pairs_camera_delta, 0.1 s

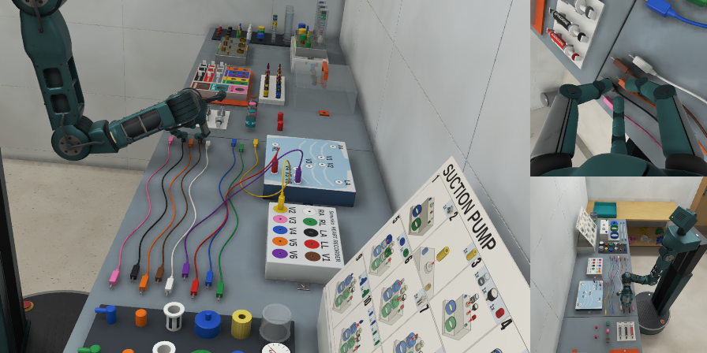R -201 -124 1567, -6 43 90, -7 90 -44, 22, tips 0 -20 152, 17 10 152, -17 10 152. Base. Camera 705, 9 -87 -48

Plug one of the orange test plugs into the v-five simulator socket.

position x=-4 y=+8 z=+6 rotation rx=-0.2 ry=-0.1 rz=+0.0 grip=-1 thumb thumb_x=+0 thumb_y=+0 thumb_z=-1 index index_x=+0 index_y=+0 index_z=+0 middle middle_x=+0 middle_y=+0 middle_z=+0 | base forward=+0 left=+0 turn_left=+0.0
